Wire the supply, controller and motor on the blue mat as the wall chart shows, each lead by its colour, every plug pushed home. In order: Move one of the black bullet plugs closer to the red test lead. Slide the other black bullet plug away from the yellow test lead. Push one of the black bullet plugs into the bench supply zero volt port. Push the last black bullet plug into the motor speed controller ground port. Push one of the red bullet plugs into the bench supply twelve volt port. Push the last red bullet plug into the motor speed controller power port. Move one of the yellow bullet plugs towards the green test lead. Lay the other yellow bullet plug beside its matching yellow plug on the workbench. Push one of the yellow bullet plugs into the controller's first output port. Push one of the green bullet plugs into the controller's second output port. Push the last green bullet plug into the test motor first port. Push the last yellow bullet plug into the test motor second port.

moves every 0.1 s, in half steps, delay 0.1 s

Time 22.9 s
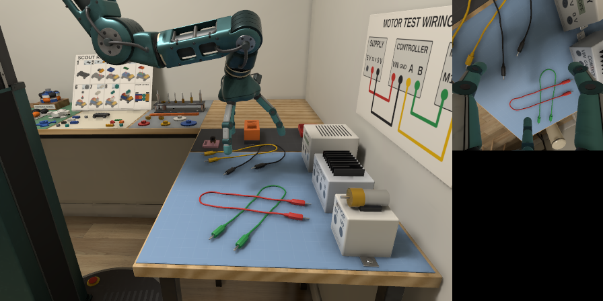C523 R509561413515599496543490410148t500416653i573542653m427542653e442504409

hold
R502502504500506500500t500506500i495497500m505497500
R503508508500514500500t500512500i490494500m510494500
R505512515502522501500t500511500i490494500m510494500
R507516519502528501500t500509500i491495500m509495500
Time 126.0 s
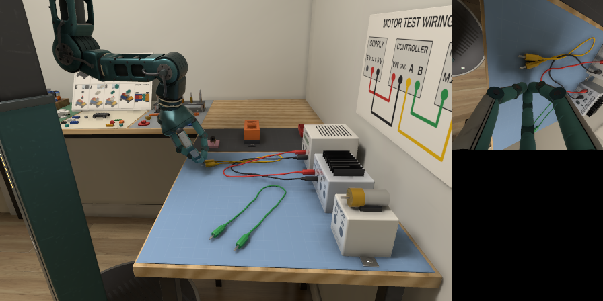C523 R478580424546588490581454465000t500491653i508505654m494504653e402511441

Rt500505497i493496496m507496496
R500498500502502501500t500504497i494497496m506496496
R502494501505510504500t500498499i500500498m500500498
R506492502508520507500t500490500i508505499m491505499
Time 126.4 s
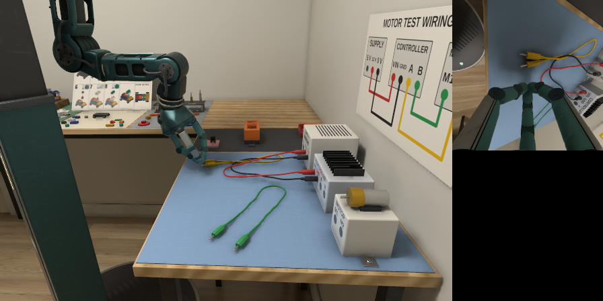C523 R477580424545589490581454464000t500491653i507504653m494503653e403511441

R506490502509526511500t500487500i511507500m487507500
R506488505511528512500i510506500
R506490505511530512500
R505494507511532512500
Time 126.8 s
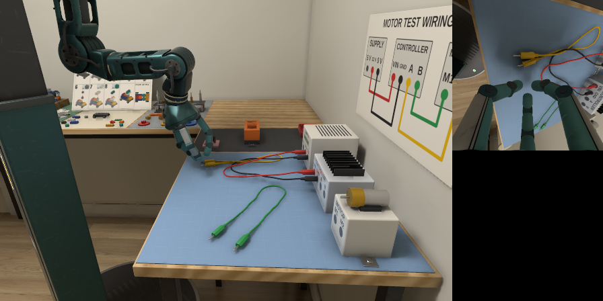C523 R479577425536592488575463445023t500479653i517510653m483510653e408512440

R508494507512532513500
R508496507512530513500
R509498505512530513500
R509498505512530513500
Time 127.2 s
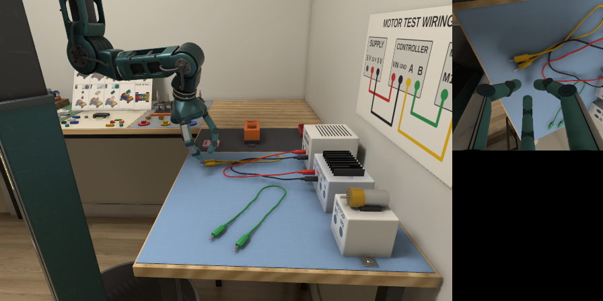C523 R480576427524596489563476426026t500478653i518511652m481511653e415513438

R508496507511530515500
R508496507511530515500
R506496505511530515500
R506496505511528512500
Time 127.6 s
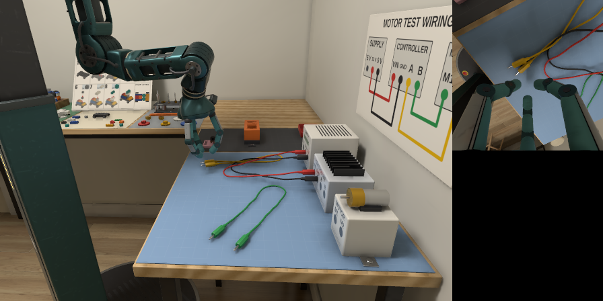C523 R481576428512599492548487413027t500478653i519511652m481511653e419512436

R506498505509524511500
R505498504508520509500
R503498503506516508500
R502498501503510505500
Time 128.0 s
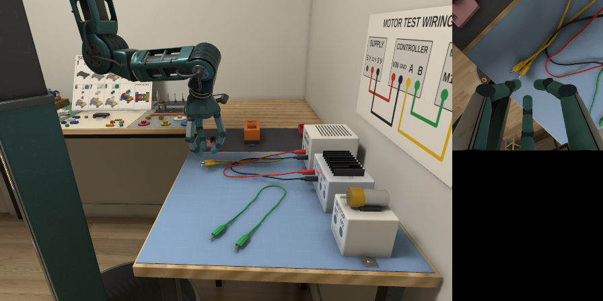C523 R482575429502600498532497405027t500478653i519511652m481511653e424512435

R500498500503504503500
hold
R500500500
hold
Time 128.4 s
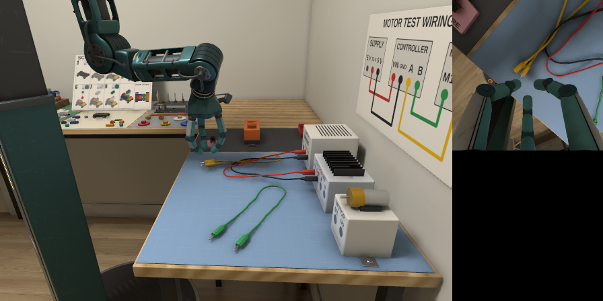C523 R482575429500600500527500404027t500478653i519511652m481511653e425512434

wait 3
R480518501498508499500
R463538503498516499500
R466548502498514499500
R479548500
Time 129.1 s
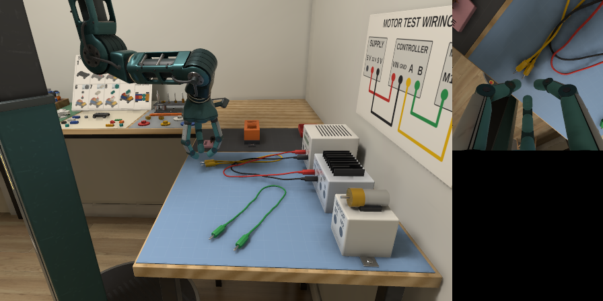C523 R477580430500600500521500402027t500478653i519511652m481511653e419512436

R492538501500502500500
R502524501
R514510502
R523502504
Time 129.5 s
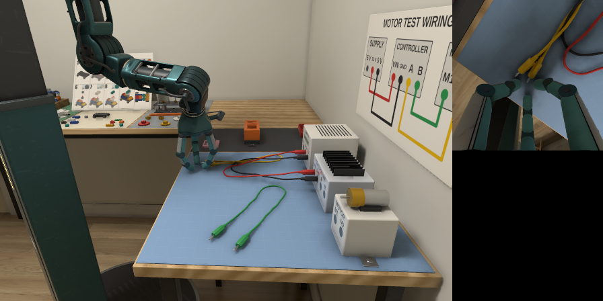C523 R476588430500600499519499402027t500478653i519511652m481511653e420512436

R528500508
R528500511
R522502508
R517502504
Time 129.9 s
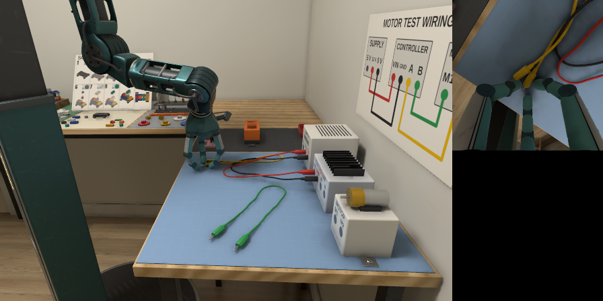C523 R481587432500600499519499402027t500478653i519511652m481511653e425512435

R514504502
R514504502m501499499
hold
Rm502499499
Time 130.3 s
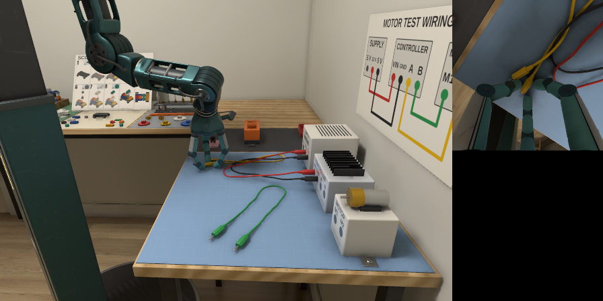C523 R484588432500600499519499402027t500478652i519511652m480512653e427512434

hold
hold
Rt500501500i499500500
Rt500504500i496498500m503498500
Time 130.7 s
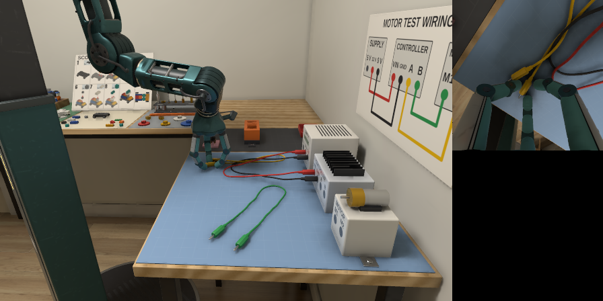C523 R484588432500600500519500402026t500479652i518511652m481511652e427512434

hold
Rt500504500i496498500
Rt500505500i496498500m503498500
Rt500505500i496498500m503498500
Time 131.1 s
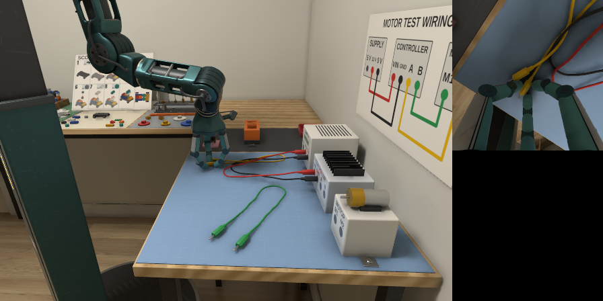C523 R484588432500600500519500402019t500481653i515508652m484509652e427512434

Rt500506500i496498500m503498501
Rt500501499i501500500m504498500
Rt500505498i496498498m503498499
Rt500508496i492496496m506496496
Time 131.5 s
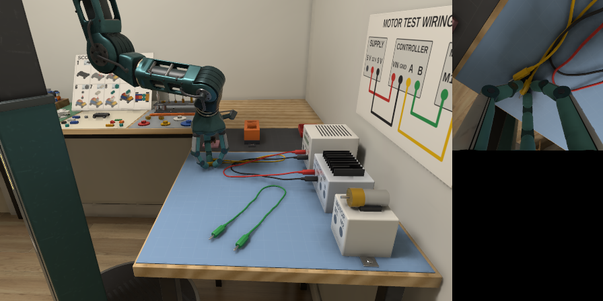C523 R484587432500600500519500402016t500482654i513508653m486508653e427512434

Rt500511495i489494494m509495494
R500506497i492495496
Ri494496497
Rt500511496i493496496
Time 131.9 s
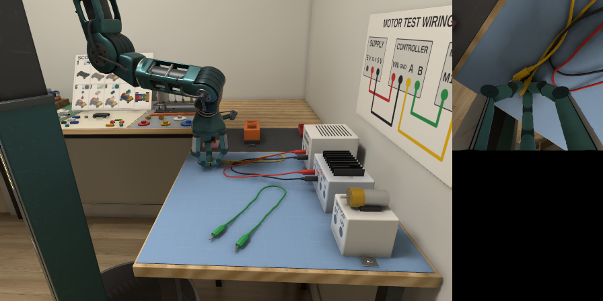C523 R484587432500600500519500402010t500482653i509505651m490506650e427512434

hold
hold
hold
hold
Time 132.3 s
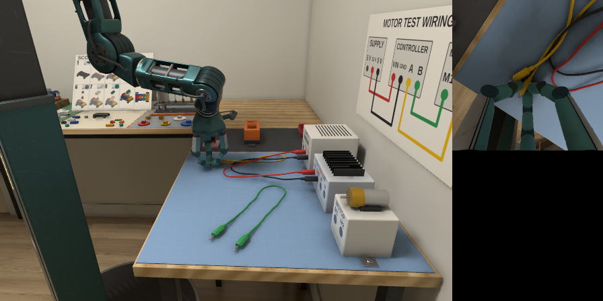C523 R484587432500600500519500402009t500482653i508505650m490506650e427512434

hold
hold
R500508497504500501500
R500508497510500504500
R500510497513500503500
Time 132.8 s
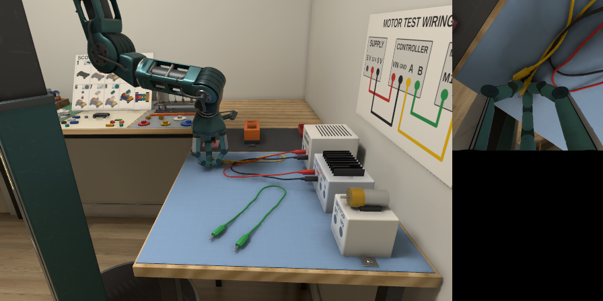C523 R484588432499600504519504402009t500482653i508505650m490506650e429512433

R500510497511500502500
R498508499507500501500
hold
R498504499
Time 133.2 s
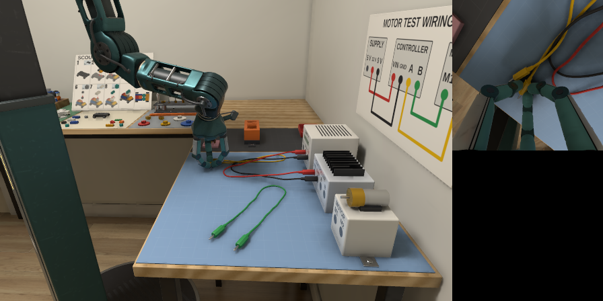C523 R484588432499599510519510402008t500482653i508504650m491505649e430511432

R498500499
R498494499
R497490500
R499488502
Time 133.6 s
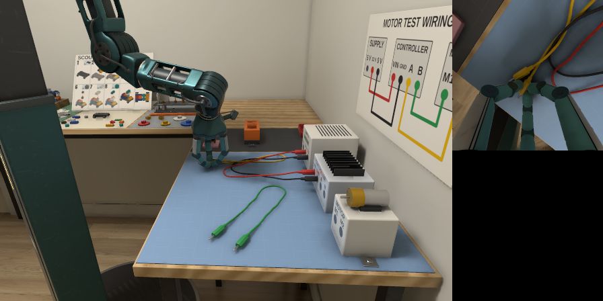C523 R484587432499599510519510402009t500482653i508505650m491505650e430511432

R499488502
R500492500
hold
hold
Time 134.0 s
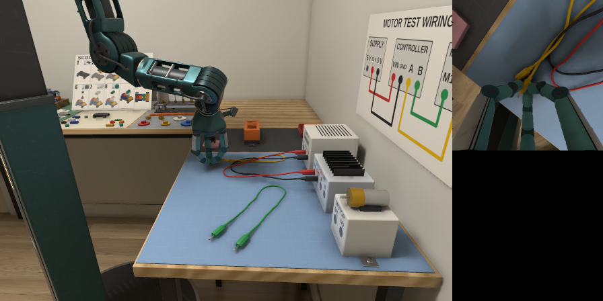C523 R484585432499600510519510402008t500482653i508504650m491505649e429511432

hold
R490500494492492493500
R478498489485484487500
R471494485483474483500
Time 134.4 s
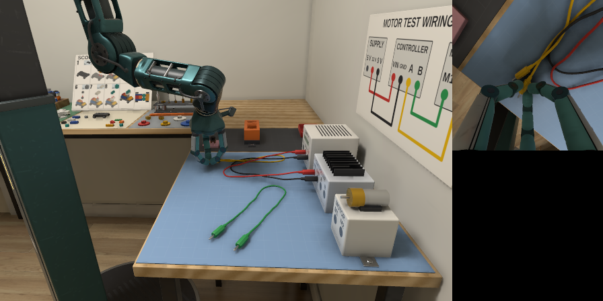C523 R482585430503600504525504403008t500482653i508504650m491505649e425512434

R467490480483466480500
R470490477484460481500
R474490475485456484500
R480494475485456487500
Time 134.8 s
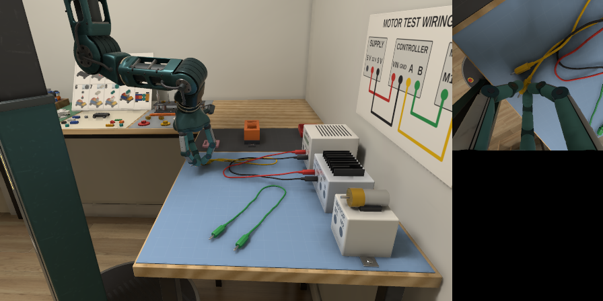C523 R477583426516599497548489413008t500482653i508504650m491505649e417513437

R481498476485456487500
R484500478484454488500
R487498478481454491500
R491498477480454496500
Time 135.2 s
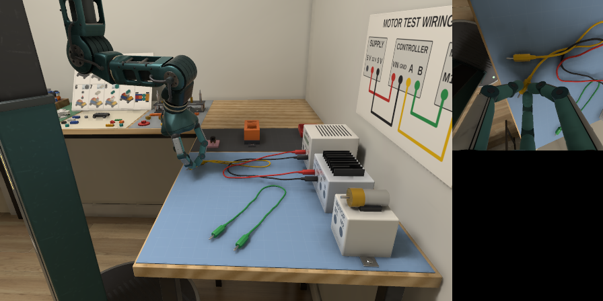C523 R473582420528596492575473440008t500482653i508504650m491505649e410512440

R497500476480454501500
R500500476482454506500
R501500474482454508500
R502500473482456508500
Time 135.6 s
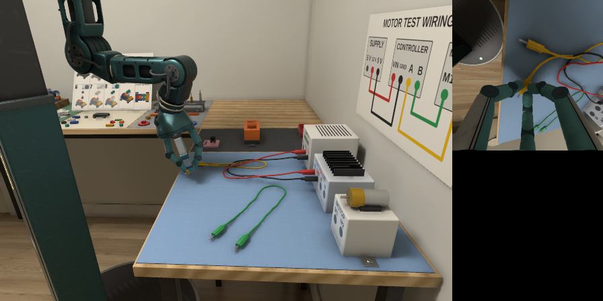C523 R472582414529595489591469473008t500482653i508504650m491505649e411512439

R505500473481454507500
R508500470482454508500
R510502467482454508500
R516500463484454510500
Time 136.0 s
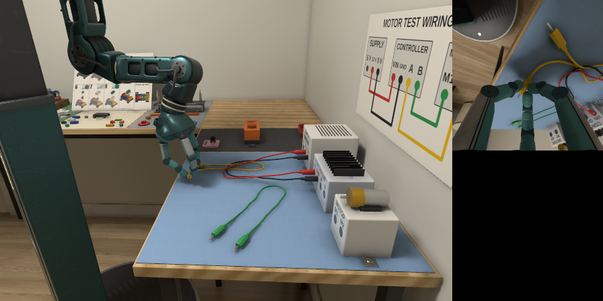C523 R474582408528595486596473511008t500482653i508504650m491505649e413512438

R520498459485456511500
R525500450488458514500
R531504442491462516500
R534512442498474517500
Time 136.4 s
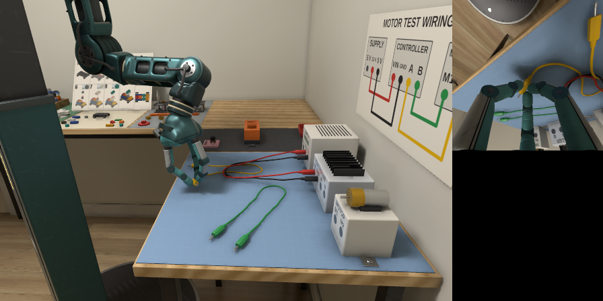C523 R479583397523596486589485543008t500482653i508504650m491505649e421512435

R534518445503488515500
R528518455504496511500
R519514469503498508500t500508496i495498497m504498498
R507506485t500503499i498499499m501499499
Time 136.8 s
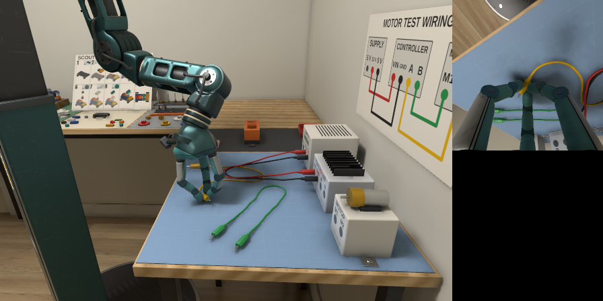C523 R485586388515598490588492548008t500482653i508504650m491505649e433511430

Rt500499500i501500500m499500500
R499500502t500499500i501501500m499501500
Rt500498500i502501500m498501500
Rt500498500i503502500m497502500
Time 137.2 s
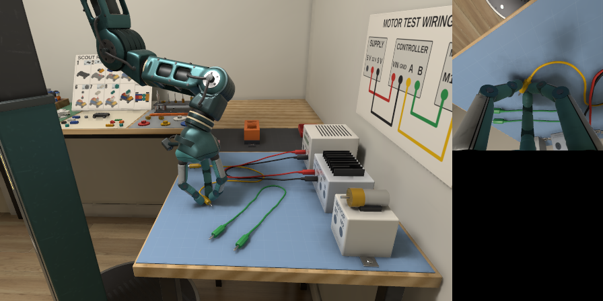C523 R485587387514598490588492548010t500481654i508505650m490506649e436510428

Rt500496500i507504501m495503501
Rt500497499i508504502m494503502
Rt500499499i507504502m494503502
hold
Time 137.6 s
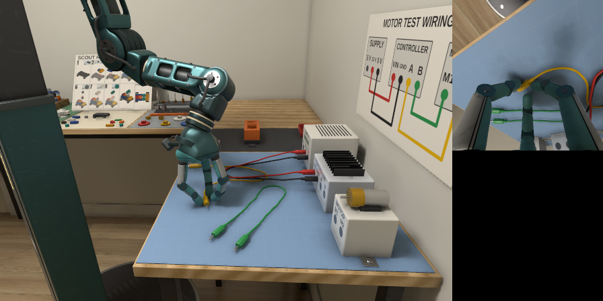C523 R486587387514598490588492548023t500477653i516509652m484509651e436510428

Ri503502501
Rm498501501
hold
R500496500
R500488500t500501500
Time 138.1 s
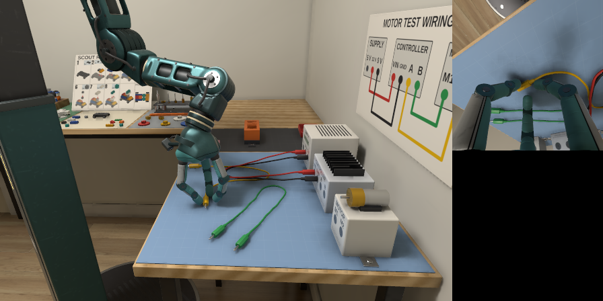C523 R486586387514598490588492548026t500477653i519511652m482511652e435510428

R500478500
R500470500
R500466500
R500466500
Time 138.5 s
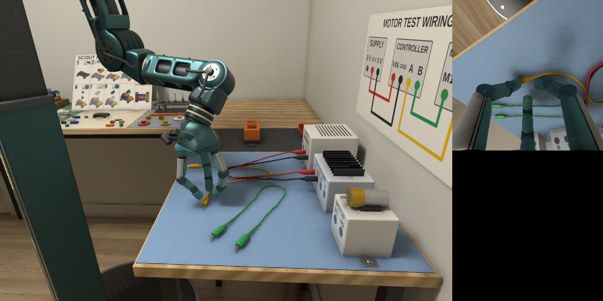C523 R485581387514598490588492548026t500478653i519511652m482511652e434510429

R500476500
R500486500
hold
hold
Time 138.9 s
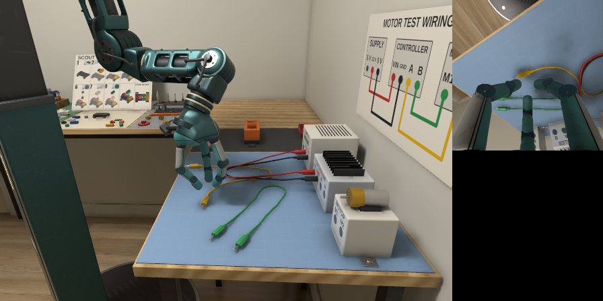C523 R486576387514598490588492548026t500478653i519511652m482511652e434510429

hold
R499502507502514494500
R497502516503528487500
R495502524504538483500
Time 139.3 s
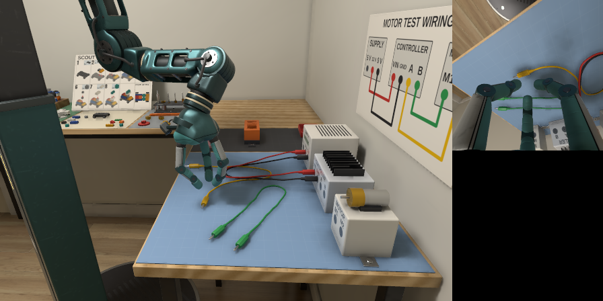C523 R486577387515598490589490544026t500478653i519511652m482511652e433510429

R494502529504544480500
R494504532506548478500
R494502532507550477500
R492500533508552478500
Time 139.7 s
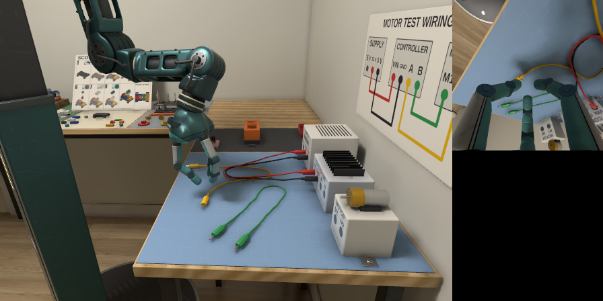C523 R485577393526596486596476513026t500478653i519511652m482511652e428512432

R494500534509552481500
R494500534509552484500
R491500535510554485500
R490500536512554489500
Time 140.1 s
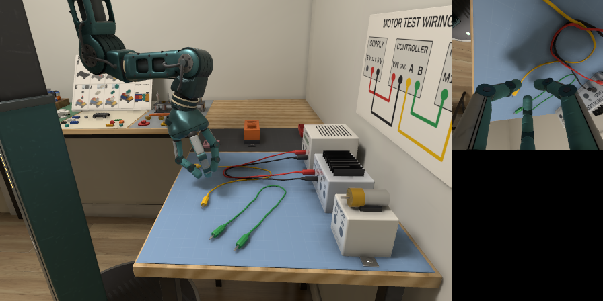C523 R483577401533592479587462469026t500478653i519511652m482511652e419512436

R489500538514554493500
R487500536517554496500
R484500537517552499500
R483500538519552503500
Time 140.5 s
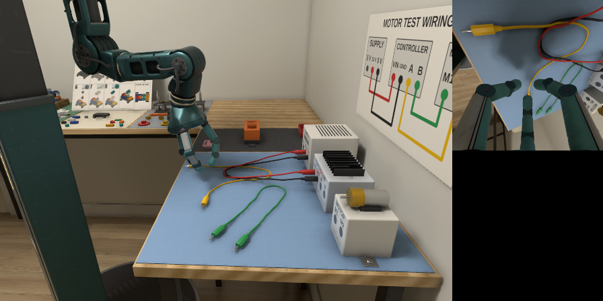C523 R481577409529593476568462437026t500478653i519511652m482511652e416513438

R483500538522552506500
R483500538522552508500
R483498538523550510500
R484496537523550510500
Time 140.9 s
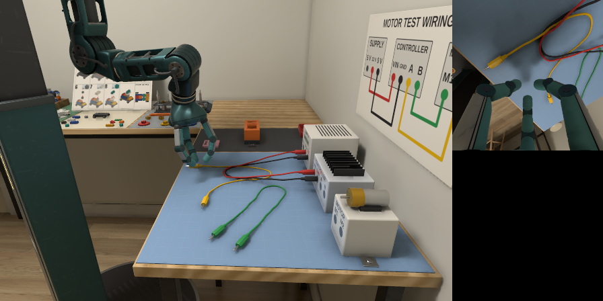C523 R476577418515597482535478409026t500478653i519511652m482511652e413512439

R484494534522548511500
R485494529519540511500
R489496525516534509500
R493496518513526506500
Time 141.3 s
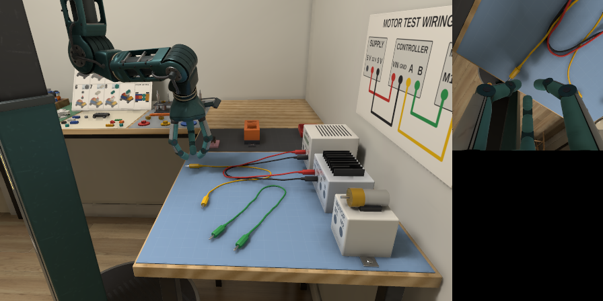C523 R473576425504600493507493400026t500478653i519511652m482511652e412512439

R494496513509518505500
hold
R499500502501502498500
hold
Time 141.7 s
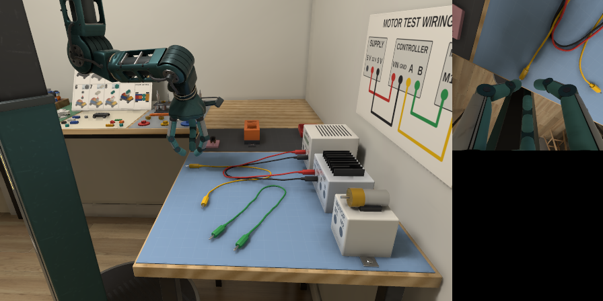C523 R472575428500600500493500400026t500478653i519511652m482511652e411512440

R500500500500500500500
hold
hold
hold
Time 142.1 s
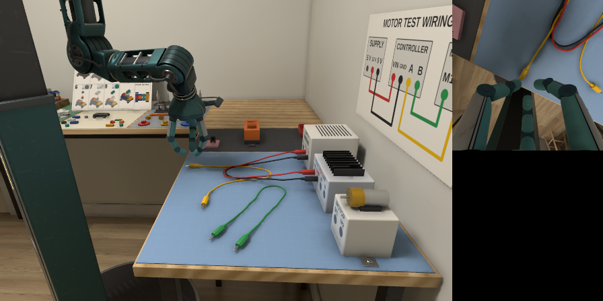C523 R471575428500600500492500400026t500478653i519511652m482511652e411512440

R503524505
R506544511500498500500
R506548511
R503542505
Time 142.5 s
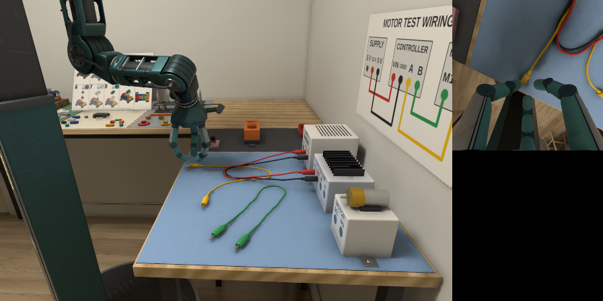C523 R472582430500600500493500400026t500478653i519511652m482511652e412512439

R502532501
R500520500t500503500i498499500m502499500
R500510500504500498500t500506500i496498500m504498500
R498504499507500498500
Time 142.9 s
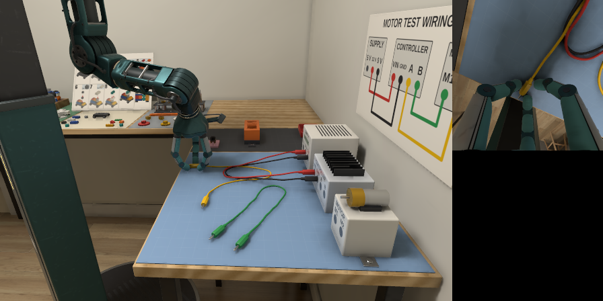C523 R473588430500600501493501400023t500480653i518510653m483510652e414512439

R498506499508500499500t500506500i496497500m504498500
R498506499510500501500t500506500i495497500m504498500
R497508500510500501500t500501499i499500500m501500500
R497510500510500501500t500504497i495497497m505497497
